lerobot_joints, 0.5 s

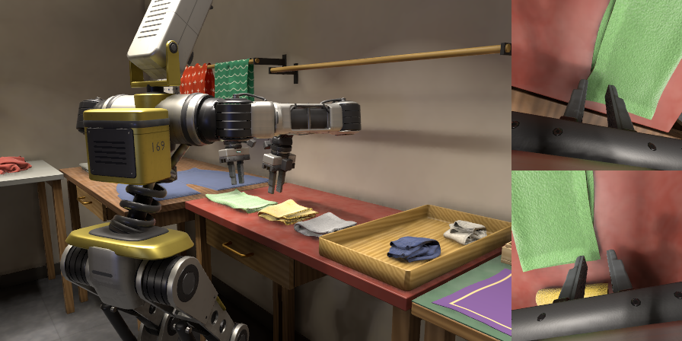R joints 89 45 -98 103 91 -73 -11, 445 -150 817, 2 16 -99, 94 -35 -4, 29. L joints 73 13 -71 65 79 -93 -61, 519 34 817, -9 -16 -98, -94 35 3, 26. Torso joints 320. Base. Camera -792 -679 1130, 88 43 -18, 43 -90 -2
{"right_j1.pos": 88.5, "right_j2.pos": 44.7, "right_j3.pos": -97.7, "right_j4.pos": 103.1, "right_j5.pos": 91.0, "right_j6.pos": -73.0, "right_j7.pos": -11.5, "right_grip.pos": 26, "left_j1.pos": 73.4, "left_j2.pos": 12.6, "left_j3.pos": -70.6, "left_j4.pos": 65.1, "left_j5.pos": 78.7, "left_j6.pos": -93.3, "left_j7.pos": -61.1, "left_grip.pos": 24, "t1.pos": 319.7, "forward.pos": 0.0, "left.pos": 0.0, "turn_left.pos": 0.0}

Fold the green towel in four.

{"right_j1.pos": 90.1, "right_j2.pos": 44.7, "right_j3.pos": -96.6, "right_j4.pos": 102.5, "right_j5.pos": 92.0, "right_j6.pos": -77.4, "right_j7.pos": -33.7, "right_grip.pos": 30, "left_j1.pos": 68.1, "left_j2.pos": 20.6, "left_j3.pos": -68.7, "left_j4.pos": 93.6, "left_j5.pos": 74.2, "left_j6.pos": -90.6, "left_j7.pos": -22.1, "left_grip.pos": 30, "t1.pos": 320.0, "forward.pos": 0.0, "left.pos": 0.0, "turn_left.pos": 0.0}
